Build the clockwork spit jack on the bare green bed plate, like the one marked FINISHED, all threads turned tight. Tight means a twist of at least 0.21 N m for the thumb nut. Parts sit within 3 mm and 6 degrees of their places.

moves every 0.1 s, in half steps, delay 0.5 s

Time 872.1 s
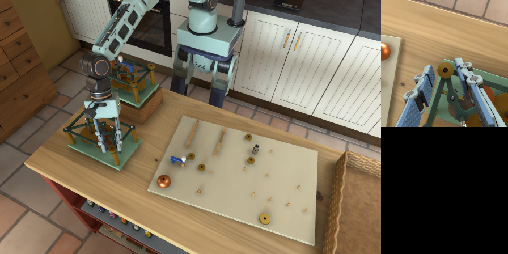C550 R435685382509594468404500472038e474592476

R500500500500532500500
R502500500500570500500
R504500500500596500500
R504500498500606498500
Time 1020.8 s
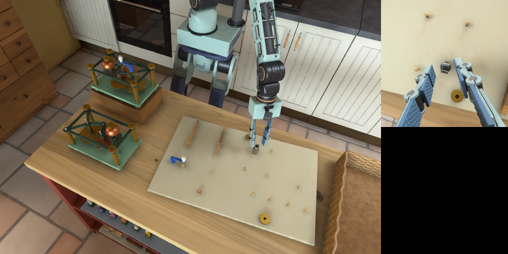C550 R568698398503597476401500486036e548574480

R502540500
R502524500
R500510500
hold
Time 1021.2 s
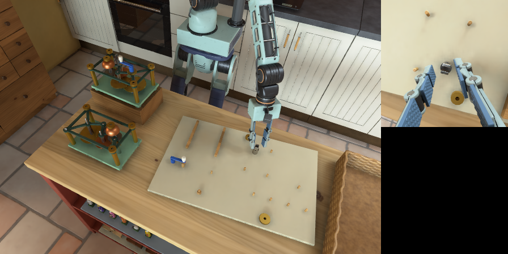C550 R568703398505597477401501484036e548577477

R500498500500500500464
hold
R500500500
hold
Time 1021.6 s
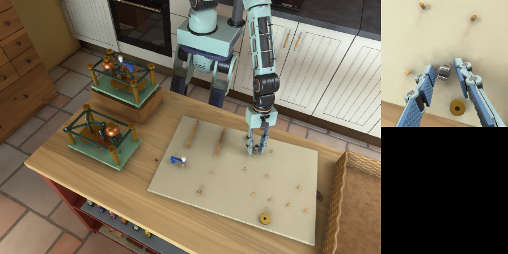C550 R568711398505597477402501483036e548581475

hold
hold
hold
hold
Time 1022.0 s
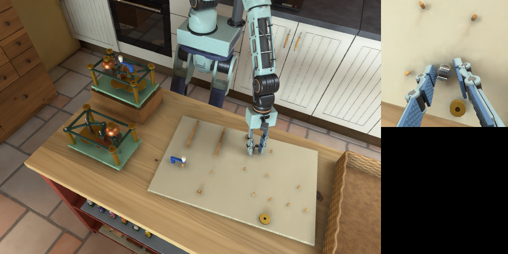C550 R568711398505597477402501483030e548581475

R500476500
R496452502500502500500
R478438502500508500500
R454438501500516500500
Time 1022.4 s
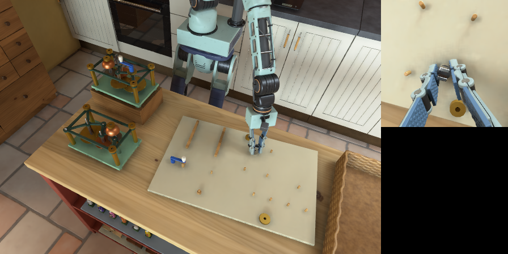C550 R568711398505597477402501483021e548581475

R422440497500526500500
R400446499500532500500
R387452500502536500500
R385456500502538500500
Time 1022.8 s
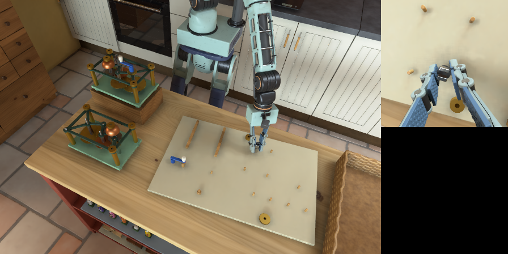C550 R567704398504597476401501484021e547575479

R385462500502538500500e477480512
R383464499500538500500
R383466501500538500500
R383468501500538502500
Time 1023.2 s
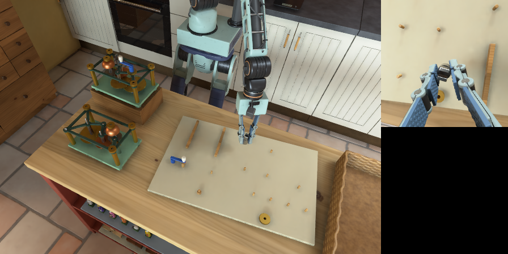C550 R552693398500597476400501501021e542568483

R381468499500538502500
R383472499502538500500
R381474499502540500500
R379476499500540500500
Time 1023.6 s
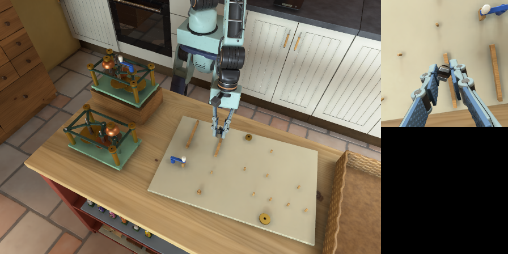C550 R527684398494597477405501530021e535563485

R383478499500538502500
R379478501500538502500
R379482501500540502500
R381484501500540502500
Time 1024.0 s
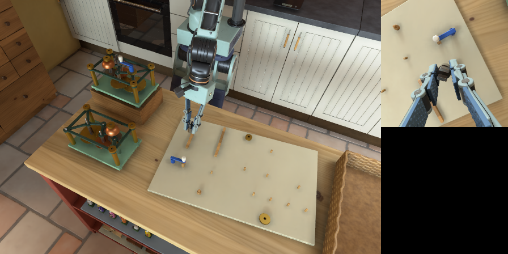C550 R497676398487597481420501560021e527563484

R381488499500540502500
R379492499498538500500
R377500501498538500500
R381508501498538502500
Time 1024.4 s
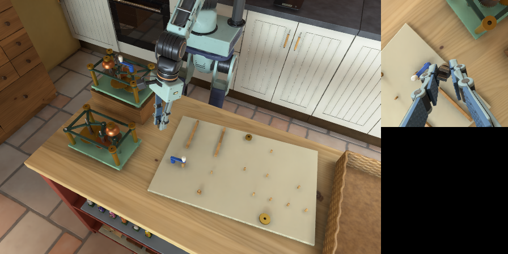C550 R470672399482597486441500581021e518567479

R396522499500534502500
R418534499500528502500
R452536501500516502500
R482526500498506502500
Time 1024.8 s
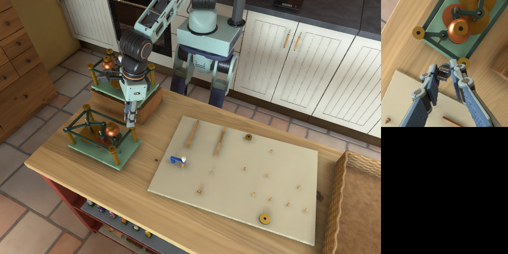C550 R447670399479597492464500593021e509574474

R496512498
hold
hold
hold
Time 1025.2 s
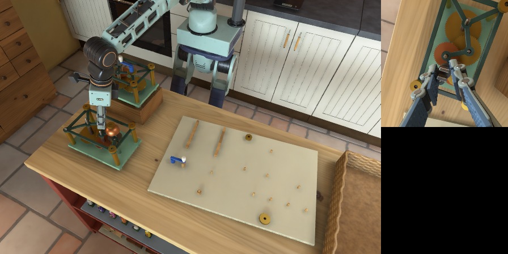C550 R423675399477597499492499600021e493590467

R500504502
R498510502e505508494
R498514502
R500514502
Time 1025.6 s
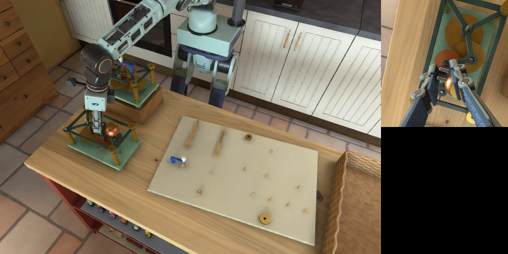C550 R422678399477597498493500600021e493591467

R500512502
R500510500
R500506500
R500502500
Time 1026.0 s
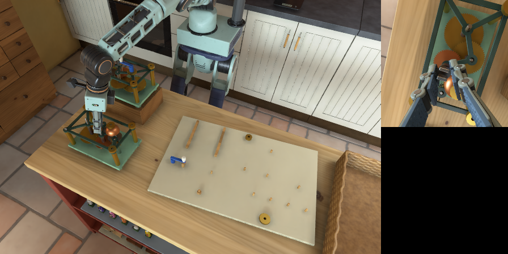C550 R421680399477597498493500600021e494592467

hold
hold
R500510500
R500518500
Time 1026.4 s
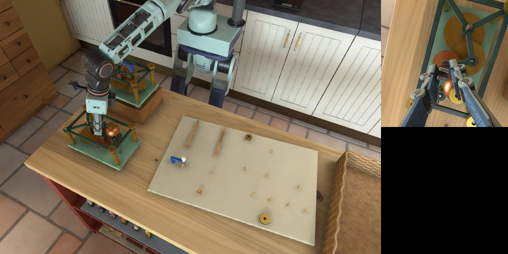C550 R421682400477597498493500600021e494593466

R500520500
R500514500
R500508500
hold
hold
